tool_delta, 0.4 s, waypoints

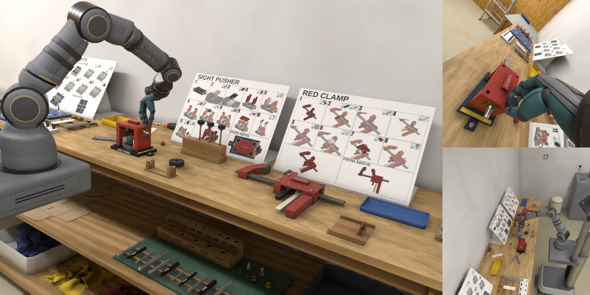R -237 308 1306, 1 100 0, -69 1 73, 15, tips 12 25 104, 21 53 105, 5 54 105. Base. Camera 422, 2 28 96, 100 -7 0

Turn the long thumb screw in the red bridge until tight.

R500501500501501599485t504530486i496485494m500487494 B500500500
